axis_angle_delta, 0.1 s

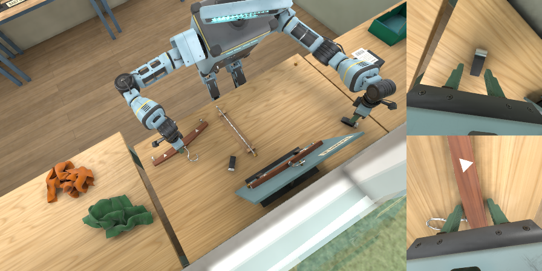R 400 -500 16, -1 1 -100, -98 -22 1, 56. L 692 318 60, -1 0 -100, 45 -89 -1, 47. Base. Camera 918 -468 1074, -43 9 -90, 44 89 -12

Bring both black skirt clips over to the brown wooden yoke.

right position: 0.6 0.5 2.2; rotation: 0.00 0.00 -1.00 4.0; gripper: 4.7
left position: 0.0 0.1 0.0
base: 0.0 0.0 0.0
